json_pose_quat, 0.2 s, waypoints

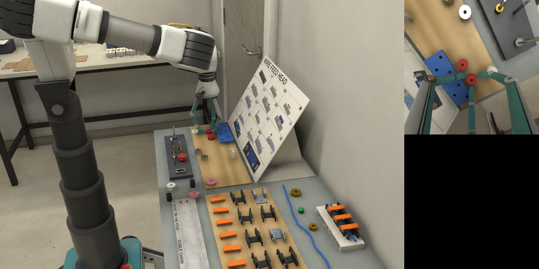R 463 172 20, 0 0 -100, -50 86 0, 34, tips 0 -23 200, 21 12 200, -21 12 200. Camera 279 -1098 715, 11 87 -49, 99 -15 -5
{"arm": {"position": [0.463, 0.172, 0.020], "rotation": [0.002, 0.261, -0.965, 0.000], "gripper": 0.034, "thumb": [0.000, -0.023, 0.200], "index": [0.021, 0.012, 0.200], "middle": [-0.021, 0.012, 0.200]}}

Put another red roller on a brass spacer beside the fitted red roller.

{"arm": {"gripper": 0.024, "thumb": [0.000, -0.018, 0.200], "index": [0.016, 0.009, 0.200], "middle": [-0.016, 0.009, 0.200]}}
